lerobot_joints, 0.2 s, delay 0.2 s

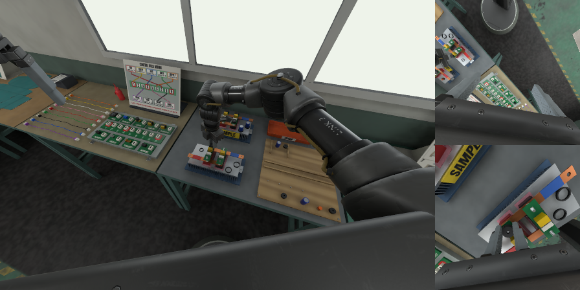R joints 88 -1 -111 62 -70 8 30, 586 -50 942, 0 0 -100, -82 -57 0, 22. L joints 161 37 -131 115 -79 51 165, 400 321 1362, 0 0 -100, -22 98 0, 110. Torso joints 844. Base. Camera 124 -10 1533, 61 -8 -79, -14 -99 0
{"right_j1.pos": 87.5, "right_j2.pos": -0.8, "right_j3.pos": -111.1, "right_j4.pos": 62.2, "right_j5.pos": -70.1, "right_j6.pos": 7.5, "right_j7.pos": 30.3, "right_grip.pos": 20, "left_j1.pos": 160.9, "left_j2.pos": 36.8, "left_j3.pos": -130.8, "left_j4.pos": 114.5, "left_j5.pos": -79.4, "left_j6.pos": 51.0, "left_j7.pos": 164.7, "left_grip.pos": 100, "t1.pos": 844.0, "forward.pos": 0.0, "left.pos": 0.0, "turn_left.pos": 0.0}

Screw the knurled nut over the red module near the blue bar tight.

{"right_j1.pos": 89.1, "right_j2.pos": -1.7, "right_j3.pos": -115.1, "right_j4.pos": 62.5, "right_j5.pos": -67.1, "right_j6.pos": 10.6, "right_j7.pos": 15.9, "right_grip.pos": 34, "left_j1.pos": 161.0, "left_j2.pos": 36.8, "left_j3.pos": -130.8, "left_j4.pos": 114.5, "left_j5.pos": -79.4, "left_j6.pos": 51.0, "left_j7.pos": 164.6, "left_grip.pos": 100, "t1.pos": 843.6, "forward.pos": 0.1, "left.pos": 0.0, "turn_left.pos": 0.0}
